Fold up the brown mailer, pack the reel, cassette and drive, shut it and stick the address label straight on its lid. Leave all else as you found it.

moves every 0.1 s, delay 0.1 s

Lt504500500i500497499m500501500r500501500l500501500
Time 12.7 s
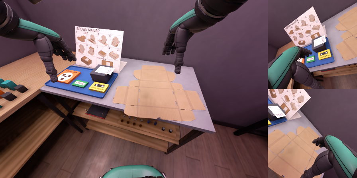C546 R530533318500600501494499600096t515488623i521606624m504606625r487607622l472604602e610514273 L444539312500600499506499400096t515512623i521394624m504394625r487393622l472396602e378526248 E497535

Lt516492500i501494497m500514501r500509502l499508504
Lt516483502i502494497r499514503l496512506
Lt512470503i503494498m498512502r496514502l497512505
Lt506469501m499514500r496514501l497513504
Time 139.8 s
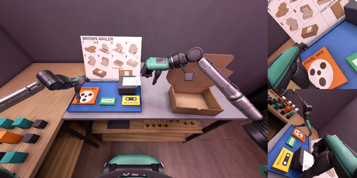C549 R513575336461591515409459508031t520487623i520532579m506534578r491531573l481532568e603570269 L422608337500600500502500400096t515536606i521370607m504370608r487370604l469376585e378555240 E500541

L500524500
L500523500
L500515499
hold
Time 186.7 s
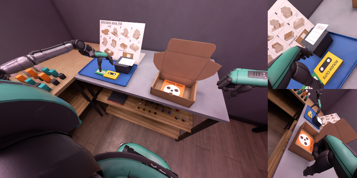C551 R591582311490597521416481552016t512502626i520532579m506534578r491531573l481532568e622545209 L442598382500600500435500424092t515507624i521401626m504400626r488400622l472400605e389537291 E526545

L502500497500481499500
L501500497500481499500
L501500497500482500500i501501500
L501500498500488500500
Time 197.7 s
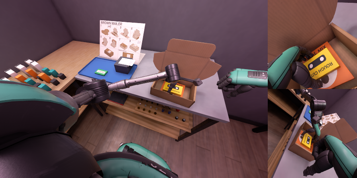C551 R591582311490597521416481552016t512502626i520532579m506534578r491531573l481532568e622545209 L550610340500600500456500410080t515500624i521406625m504403625r487405622l472405607e455575309 E526545

hold
hold
hold
L499478497l500499500
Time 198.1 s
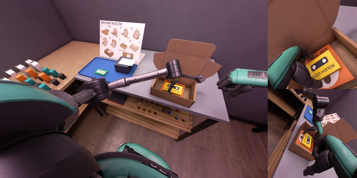C551 R591582311490597521416481552016t512502626i520532579m506534578r491531573l481532568e622545209 L550607340500600500456500410079t515500624i521406625m504406625r487405622l472405607e455573310 E526545

L495458496
L480457500e488486511
L463474506500499501500e470490508
L451486511500498501500e458494503
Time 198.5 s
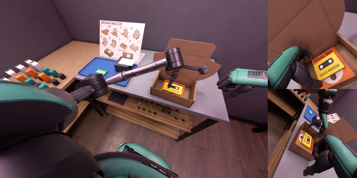C551 R591582311490597521416481552016t512502626i520532579m506534578r491531573l481532568e622545209 L545593340500600501456501410079t515500624i521406625m504406625r487405622l472406607e453570312 E526545

L447492513e452496498
L446496513499498500500e449495495
L446498514e449492493
L447499515500498500500e449488490
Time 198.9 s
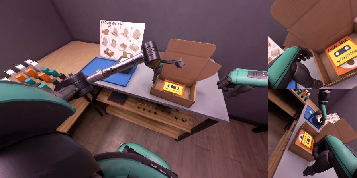C551 R591582311490597521416481552016t512502626i520532579m506534578r491531573l481532568e622545209 L524590345501600500459500409079t515500624i521406625m504406625r487405622l472406607e435568312 E526545

L447499516
L448499517500499501500
L448500517
L448500519500499500500
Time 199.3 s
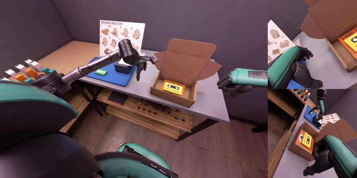C551 R591582311490597521416481552016t512502626i520532579m506534578r491531573l481532568e622545209 L502590351500600500460500408079t515500624i521406625m504406625r487405622l472406607e414562306 E526545

L448500520
L449500521500498500500
L450500521
L450501522
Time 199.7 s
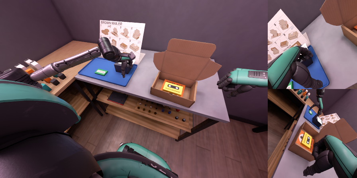C551 R591582311490597521416481552016t512502626i520532579m506534578r491531573l481532568e622545209 L478590360500600500462501408079t515500624i521406625m504406625r487405622l472406607e394546295 E526545

L450501523
L450502524500499500500
L451502525
L451503526
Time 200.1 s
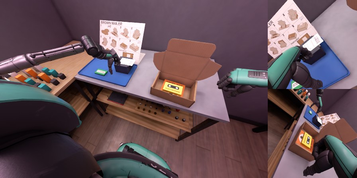C551 R591582311490597521416481552016t512502626i520532579m506534578r491531573l481532568e622545209 L460591369500600500462501407079t515500624i521406625m504406625r487405622l472406607e388534290 E526545

L452503526500499500500
L452504527
L453505528
L453505528
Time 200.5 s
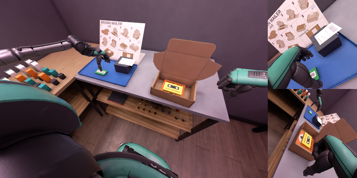C551 R591582311490597521416481552016t512502626i520532579m506534578r491531573l481532568e622545209 L440592379501600500463500407079t515500624i521406625m504406625r487405622l472406607e386527287 E526545

L457506526
L472504517
L489501507
hold
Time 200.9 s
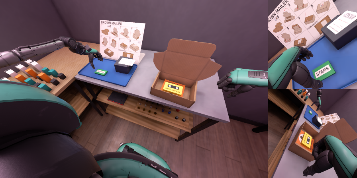C551 R591582311490597521416481552016t512502626i520532579m506534578r491531573l481532568e622545209 L425594388501600500463500407079t515500624i521406625m504406625r487405622l472406607e387530288 E526545

hold
hold
hold
L500516501
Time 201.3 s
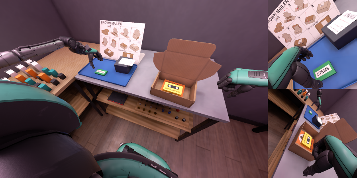C551 R591582311490597521416481552016t512502626i520532579m506534578r491531573l481532568e622545209 L425594388500600500463500407079t515500624i521406625m504406625r487405622l472406607e387530288 E526545

L500531501
L501541501
L500538502
L500533501
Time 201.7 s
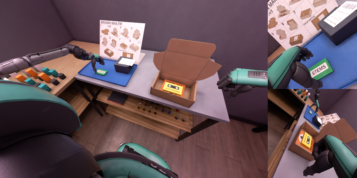C551 R591582311490597521416481552016t512502626i520532579m506534578r491531573l481532568e622545209 L425607388500600500463500407079t515500624i521406625m504406625r487405622l472406607e388535289 E526545

L500525500
L500514499
L500505500
hold
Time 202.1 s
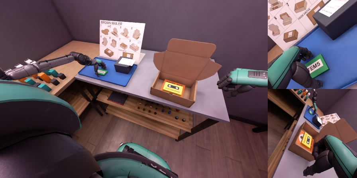C551 R591582311490597521416481552016t512502626i520532579m506534578r491531573l481532568e622545209 L425615389500600500463500407079t515500624i521406625m504406625r487405622l472406607e389541290 E526545

hold
Lt500497500i500503500m500503500r500503500l500503501
Lt500492500i500509500m500509500r500508500l500509502
Lt500488500i500512500m500512500r500512500l500513501
Lt500488500i500512500m500512500r500512500l500510500
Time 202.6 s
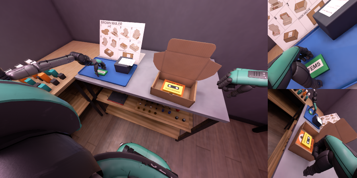C551 R591582311490597521416481552016t512502626i520532579m506534578r491531573l481532568e622545209 L425615389500600500463500407073t515498624i521410625m504409625r487409622l473411609e389541291 E526545

Lt500489500i500505500m500506500r500510500
Lt500496500i500505500m500505500r500505500l500500499
Li500502500m500501500r500502500l500501500
Lt500488499i500507500m500503500
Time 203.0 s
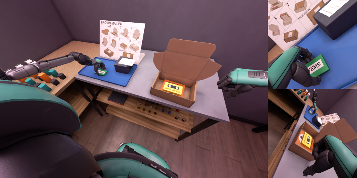C551 R591582311490597521416481552016t512502626i520532579m506534578r491531573l481532568e622545209 L425615389500600500463500407054t515489625i521420625m504420625r487421622l473421609e389541291 E526545

Lt501478497i500511499m500504499r501503500
Lt501475496i500512498m500505499l500501500
Lt501474495i500515497m500508498l500502500
Lm500509498r500504499l500504500
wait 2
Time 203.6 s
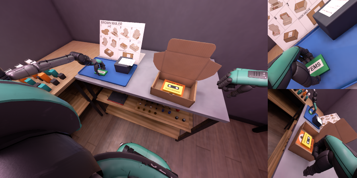C551 R591582311490597521416481552016t512502626i520532579m506534578r491531573l481532568e622545209 L425615389500600500463500407050t516487624i521422625m504421625r487422622l473426609e389541291 E526545

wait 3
Lt501475496i500514498m501507499
hold
Lt500476496i500513498r500503500
Lt500477496
hold
L500498499t500478496i500512498
L500484499
L499468498
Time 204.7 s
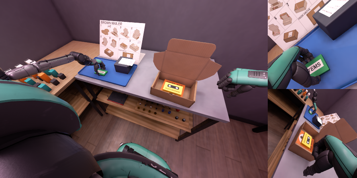C551 R591582311490597521416481552016t512502626i520532579m506534578r491531573l481532568e622545209 L425615388500600500463500407051t515487624i521422625m504421625r487421622l473426609e389541290 E526545

L499457497
L498457494
L497458493
L497462493
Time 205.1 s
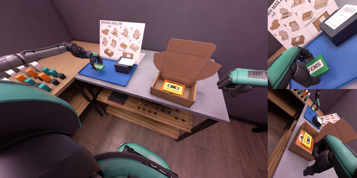C551 R591582311490597521416481552016t512502626i520532579m506534578r491531573l481532568e622545209 L424598387500600501463501407051t515487624i521422625m504422625r487421622l473426609e387531288 E526545

L498475495
hold
hold
L500500500
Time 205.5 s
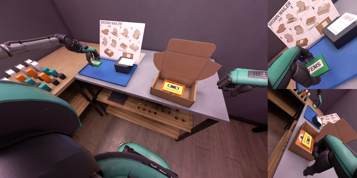C551 R591582311490597521416481552016t512502626i520532579m506534578r491531573l481532568e622545209 L424590385500600500463500407051t515487624i521422625m504422625r487421622l473426609e386524286 E526545

L503499498
L520499490
L539499481e499500498
L550499476
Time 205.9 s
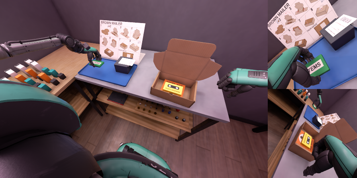C551 R591582311491597521416481552016t512502626i520532579m506534578r491531573l481532568e622545209 L432590382500600500463500407051t515487624i521422625m504422625r487421622l473426609e386523285 E526545

L552500475500501500500
L551500476
L551500476499501500500
L551500477
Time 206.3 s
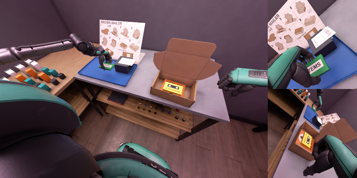C552 R591581311490597521416481552016t512502626i520532579m506534578r491531573l481532568e622545209 L453590372500600500462500407051t515487624i521422625m504422625r487421622l473426609e386528287 E526545

L551500477
L552500478500501500500t501478497
L552500478
L552500478500501500500e528539520
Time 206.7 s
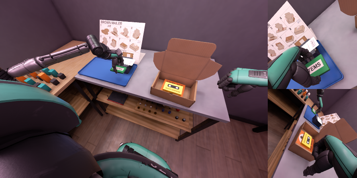C552 R591581311491597521416481552016t512502626i520532579m506534578r491531573l481532568e622545209 L474590363500600500462500408051t516488624i521422625m504422625r487421622l473426609e393545294 E526545

L552500479500501500500e532535521
L553499479500502500500
L553501479
L553499480
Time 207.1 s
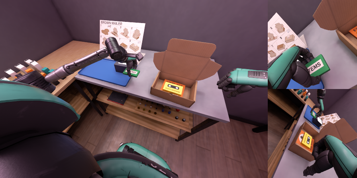C551 R591582311490597520416481552016t512502626i520532579m506534578r491531573l481532568e622545209 L494590356500600500460500408051t516488624i521422625m504422625r487422622l473426609e403556301 E526545

L552500480500501499500
L553501480
L553502481500502500500
L553502482
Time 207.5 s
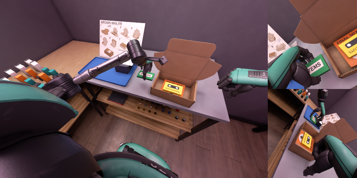C551 R591582311491597521416481552016t512502626i520532579m506534578r491531573l481532568e622545209 L516590348500600500459500409051t516488624i521422625m504422625r487422622l473426609e422566308 E526545

L553503482e549507508
L553503482500501500500
L553503482500502500500
L553504483500502499500
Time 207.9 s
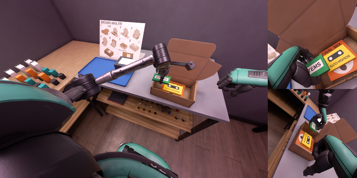C551 R591582311491597521416481552016t512502626i520532579m506534578r491531573l481532568e622545209 L540592340499600500457499410051t516488624i521422625m504422625r487422622l473426609e449570312 E526545

L550504484
L532502490
L512500496
hold
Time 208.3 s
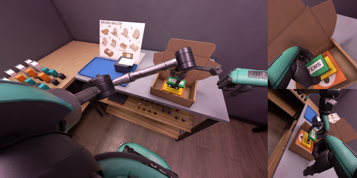C551 R591582311490597521416481552016t512502626i520532579m506534578r491531573l481532568e622545209 L554593336500600500456500410051t516488624i521422625m504422625r487422622l473426609e461570311 E526545

hold
hold
L502517503
L503532506e496506496
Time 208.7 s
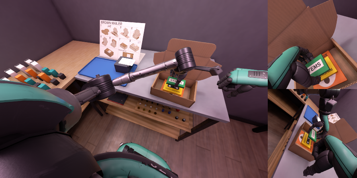C551 R591582311490597521416481552016t512502626i520532579m506534578r491531573l481532568e622545209 L555595337501600500456500410051t516488624i521422625m504422625r487422622l473426609e461571311 E526545

L502532505
L500519503
L500514500
L500512500
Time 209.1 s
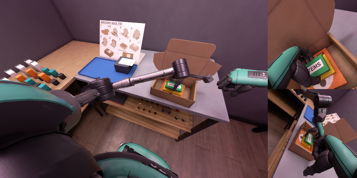C551 R591582311490597521416481552016t512502626i520532579m506534578r491531573l481532568e622545209 L555605338500600500456500410051t516488624i521422625m504422625r487422622l473426609e460573309 E526545

L500507500
hold
Lt501477496i499512498r501503499
hold
Lt501482498i499509499m500505499
Lt500494500i500503500m500502500r500501500
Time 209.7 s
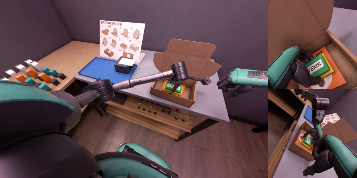C551 R591582311490597521416481552016t512502626i520532579m506534578r491531573l481532568e622545209 L555607338501600500456500410052t516489625i521422625m504422625r488422621l473426609e460574309 E526545

Lt500501500i501500500m500499500r499499500l500499500
Lt500501500i501499500r499498500l500498500
Lt500501500i500498500m500498500r500498500l500497500
Lt500502500i500497500m500497500r500497500l500497500
Lt500505500i500494500m500493500r500493500l500494500
L500501500t499505500i500493500m500490501r500493500l500489500
Lt499503500m500489501
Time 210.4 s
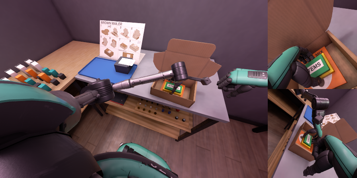C551 R591582311490597521416481552016t512502626i520532579m506534578r491531573l481532568e622545209 L555607338501600500456500410061t516493625i521416625m504417625r487416621l472420610e460574309 E526545

Lt499500500m500497500
Lr500499500l500498500
Lm500502500l500498499
L500498499
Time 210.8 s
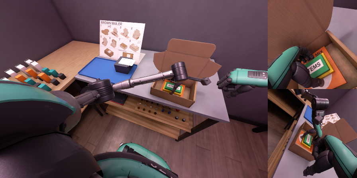C551 R591582311490597521416481552016t512502626i520532579m506534578r491531573l481532568e622545209 L555608338500600500456500410067t515494625i521413625m504411625r487412621l472411609e460574309 E526545

L500490500m500501500
L500482500
L500485500
hold
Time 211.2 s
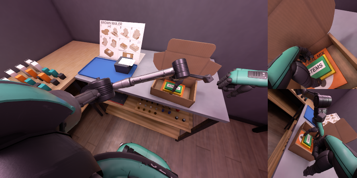C551 R591582311490597521416481552016t512502626i520532579m506534578r491531573l481532568e622545209 L555603338501600500456500410067t515494625i521413625m504412625r487412621l473414610e460573309 E526545

hold
hold
L499479498
L496460496500501500500
L489451497501505500500
